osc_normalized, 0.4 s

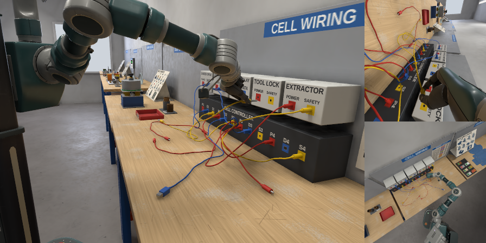R 298 -690 211, 56 -55 -63, 71 71 1, 2, tips 14 35 124, 16 58 127, 6 46 62, -10 43 55, -22 42 50. Base. Camera -489 -848 339, 87 42 -25, 44 -90 1

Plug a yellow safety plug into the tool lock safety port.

[0.137, -0.180, -0.027, -0.002, -0.003, 0.010, 1.00, -0.002, -0.006, 0.006, 0.005, -0.010, 0.000, 0.000, 0.000, 0.000, 0.000, 0.000, 0.000, -0.002, 0.000, 0.007, 0.000, 0.000, 0.000]
